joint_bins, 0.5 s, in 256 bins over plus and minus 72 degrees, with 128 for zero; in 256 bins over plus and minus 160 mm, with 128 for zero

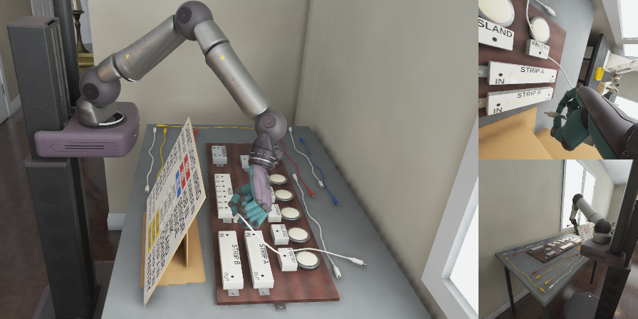R joints 17 54 -29 77 -19 49 11, 425 -418 941, -73 -13 -68, 52 -75 -41, 1, tips 17 35 107, 19 56 108, 7 45 63, -10 43 55, -22 42 51. Torso joints 707. Base. Camera 321 -1207 1510, 12 88 -46, 99 -10 6

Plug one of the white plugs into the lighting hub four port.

69 136 104 165 109 113 179 0 128 128 128 128 128 128 128 128 128 128 128 128 128 128 128 128 128 128 128
